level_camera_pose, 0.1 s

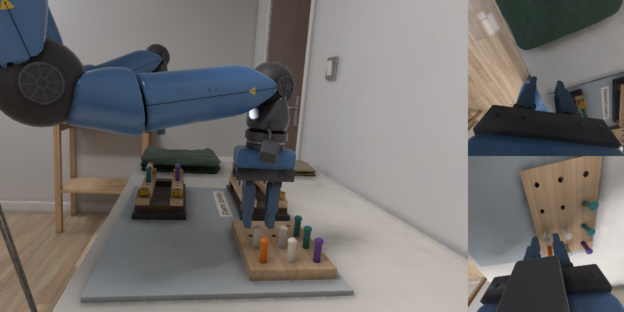R 56 206 550, -1 100 0, 99 1 15, 29. L -242 128 1070, 0 100 0, 93 0 -37, 38. Base. Camera 1067, 1 18 98, 100 -7 0
R514552388499600500599501515029 L440532518500600500593500463038 B500500500

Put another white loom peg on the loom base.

R514555388500600500599500515029 L439532518
